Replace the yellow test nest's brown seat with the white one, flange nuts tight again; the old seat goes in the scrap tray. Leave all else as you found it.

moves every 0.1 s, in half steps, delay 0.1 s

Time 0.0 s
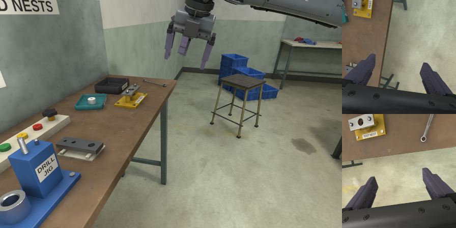C528 R517543491471594481516524596094e608470523 L513531393484595526596522480094e602499352

hold
B500500503
B501500512
B501500523
B502501535
B503501545
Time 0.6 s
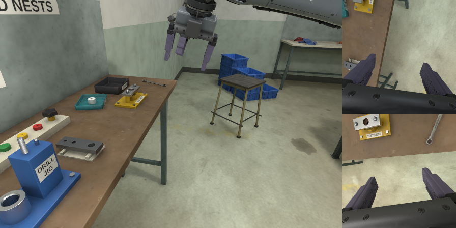C528 R509543481473594479508524597094e599470522 L513531384482595525597521488094e605499350

B503501554
B503501562
B504501569
B504501573
B504502575
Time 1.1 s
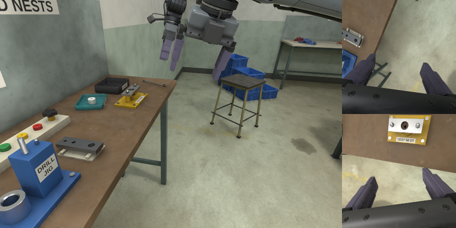C528 R491543453478594473486524596094e568470512 L517531359477595520597522510094e615499347

B504502576
B504502575
B504501572
B504501567
B503501561
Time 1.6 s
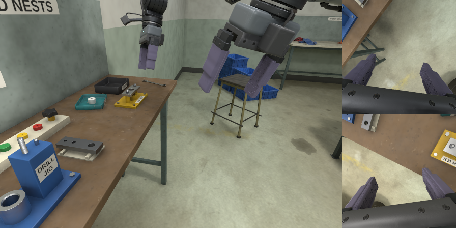C528 R480543413487594468459524588094e536470491 L531531330472595513590522537094e628499346

B503501553
B503501544
B502501534
B501500523
B500500511
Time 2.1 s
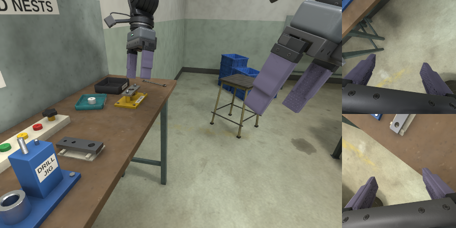C528 R478543390492594467446524580094e522470476 L542531316470595508583522551094e635499347

hold
hold
hold
hold
R497502516502518496460
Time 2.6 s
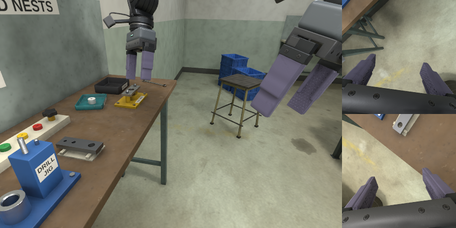C528 R478543390492594467446524580094e522470476 L542531316470595508583522551094e636499347

R497502534501540492460
R494504553501562488460
R491504567501578484500
R491506573499586484460
R492506577499590486460
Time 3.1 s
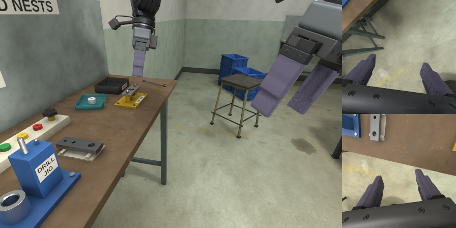C528 R476544407484596475514527595054e527470485 L542531316470595508583522551094e636499347

R492506577497592488472e535504536
R490504575495592490500e537504535
R492506575491592493500e537502535
R490504577492592495500e539502533
R492504577490590497500
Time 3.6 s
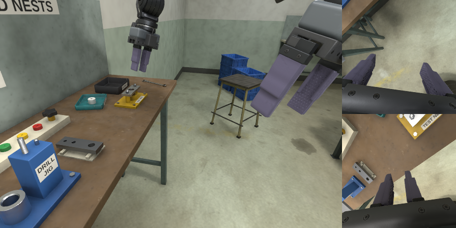C528 R474546426476596486579528554026e537471494 L542531316470595508583521551094e636499347

R490504575488592499500
R490506577486592501500
R492504577484590503500
R492504577482590505500e555514516
R492504575480590507500e559522508
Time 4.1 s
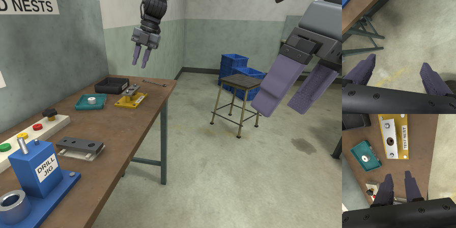C528 R471547450466594498587530461026e550472501 L542531316470595508583521551094e636499347

R491506571480588507500
R491508567480582505500
R488510557480576501500
R488514549480572497500
R487518537479564494500
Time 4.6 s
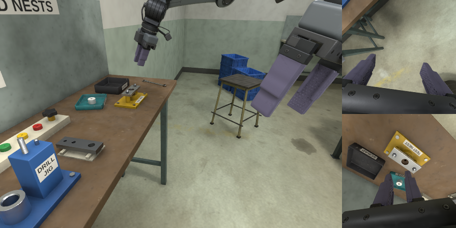C528 R468550466467594506535518408026e561480497 L542531316470595508583522551094e636499347

R488522527481558487500
R487524517484552479500
R485526509486546473500
R484526503488542473500
R488524501490538473500
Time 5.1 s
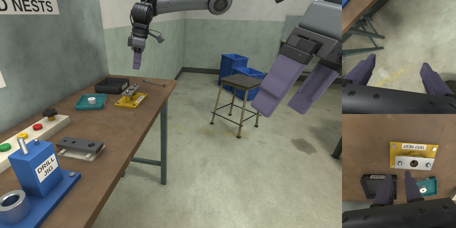C528 R464556470488599503494502400026e548486481 L542531316470595508583522551094e636499347

R492518501492530479500
R494510500497520486500
hold
R500502500500502498500
hold
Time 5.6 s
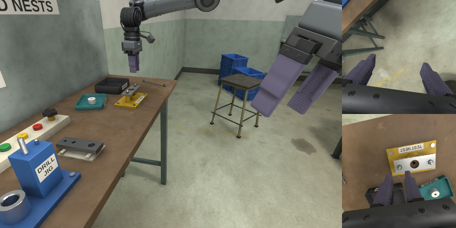C528 R463559470500600500478500402026e538483476 L542531316470595508583522551094e636499347

hold
hold
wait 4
Re500508498 Le502508494
hold
R500500500e498510496 Le501512490
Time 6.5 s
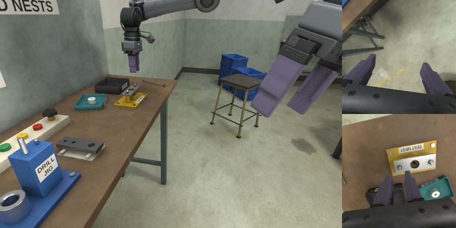C528 R463559470500600500478500402026e538484475 L542531316470595508583521551094e636500346

Re496512496
hold
Re496510498 Le499512490
R500498500e497518488
R498498500e501530466
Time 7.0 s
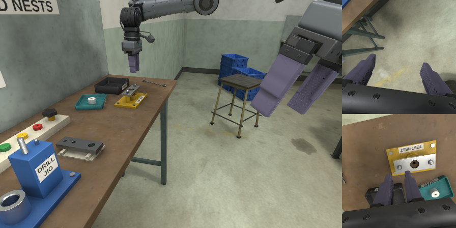C528 R463559470500600500478500402026e538488474 L542531316470595508583522551094e636504343

Re506536445 Le499514488
R502502498e504534446 Le499516488
Re501530456 Le499516488
Re499526460 Le499516488
Re497522462 Le497516488
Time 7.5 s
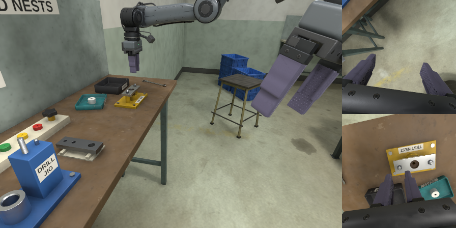C528 R463559470500600500478500402026e538497461 L542531316470595508583522551094e636508340

R500500500e497520466 Le497516488
Re496520468 Le497516488
Re494518470 Le497516488
Re494516472 Le497516488
Re494516474 Le497516488
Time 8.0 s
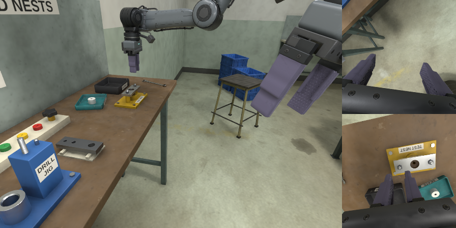C528 R463559470500600500478500402026e537502452 L542531316470595508583521551094e635513337

Re494514476 Le495516490
Re494512478 Le495514490
Re493512480 Le495514490
Re493510480 L500500500
Re495510482
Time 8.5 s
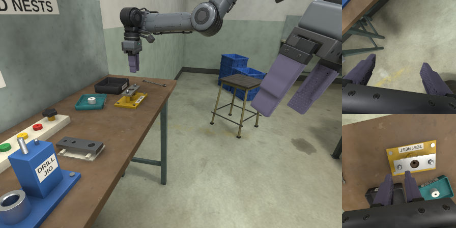C528 R463559470500600500478500402026e535505446 L542531316470595508583522551094e634517334

Re495510484
hold
Re495506488 Le498510494
hold
Re497508490 Le498510494
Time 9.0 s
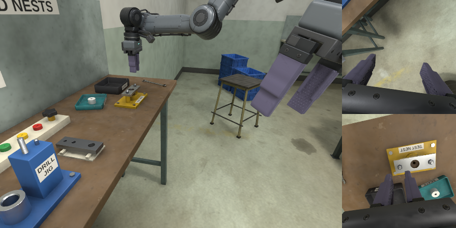C528 R463559470500600500478500402026e534507442 L542531316470595508583522551094e633519332

hold
hold
Re498504494 Le498504498
R500502500
hold
